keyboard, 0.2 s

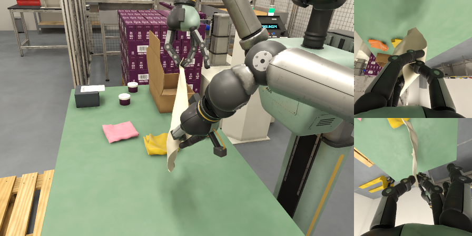R 18 211 721, -4 96 -29, 99 0 -14, 0, tips 0 -3 144, 23 78 145, 0 9 149, -23 78 145. L 31 360 562, -31 78 54, -86 0 -50, 0, tips 0 0 142, 23 14 139, 0 -12 150, -23 12 141. Base. Camera 587, 2 48 88, 100 -4 0

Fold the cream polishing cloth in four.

R> d4 f3 w4 k2 q3 L> d12 r12 s7 k5 e2 l3
